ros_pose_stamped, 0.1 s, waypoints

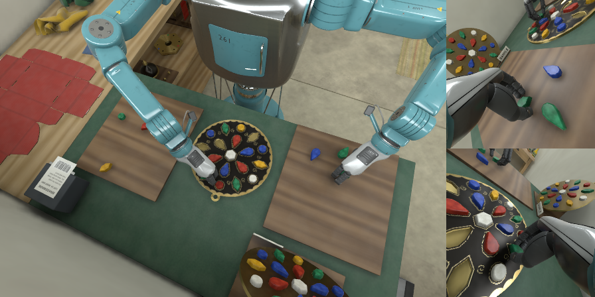R 556 56 23, 0 0 -100, 37 93 0, 16, tips 15 30 124, 21 61 125, 4 60 125. L 398 435 26, 0 0 -100, -89 45 0, 34, tips 15 -22 124, 21 -71 125, 4 -71 125. Base. Camera 720 236 732, -34 -22 -92, -39 92 -7
right_pose: {position: {x: 0.5556, y: 0.0560, z: 0.0226}, orientation: {x: 0.188, y: 0.982, z: 0.000, w: 0.002}}
right_gripper: {position: 0.0159}
right_thumb: {thumb_x: 0.0154, thumb_y: 0.0295, thumb_z: 0.1240}
right_index: {index_x: 0.0213, index_y: 0.0607, index_z: 0.1253}
right_middle: {middle_x: 0.0041, middle_y: 0.0602, middle_z: 0.1252}
left_pose: {position: {x: 0.3981, y: 0.4353, z: 0.0262}, orientation: {x: 0.522, y: -0.853, z: 0.000, w: 0.002}}
left_gripper: {position: 0.0343}
left_thumb: {thumb_x: 0.0152, thumb_y: -0.0221, thumb_z: 0.1245}
left_index: {index_x: 0.0210, index_y: -0.0713, index_z: 0.1254}
left_middle: {middle_x: 0.0043, middle_y: -0.0715, middle_z: 0.1252}
base: {forward: 0.0000, left: 0.0000, turn_left: 0.000}

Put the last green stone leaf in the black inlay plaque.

right_pose: {position: {x: 0.5542, y: 0.0564, z: 0.0216}, orientation: {x: 0.188, y: 0.982, z: -0.001, w: 0.001}}
right_gripper: {position: 0.0011}
right_thumb: {thumb_x: 0.0154, thumb_y: 0.0395, thumb_z: 0.1210}
right_index: {index_x: 0.0212, index_y: 0.0547, index_z: 0.1233}
right_middle: {middle_x: 0.0045, middle_y: 0.0562, middle_z: 0.1235}
left_pose: {position: {x: 0.3995, y: 0.4371, z: 0.0262}, orientation: {x: 0.522, y: -0.853, z: 0.000, w: 0.002}}
left_gripper: {position: 0.0232}
left_thumb: {thumb_x: 0.0152, thumb_y: -0.0271, thumb_z: 0.1245}
left_index: {index_x: 0.0210, index_y: -0.0663, index_z: 0.1254}
left_middle: {middle_x: 0.0043, middle_y: -0.0665, middle_z: 0.1252}
base: {forward: -0.0001, left: 0.0002, turn_left: 0.000}
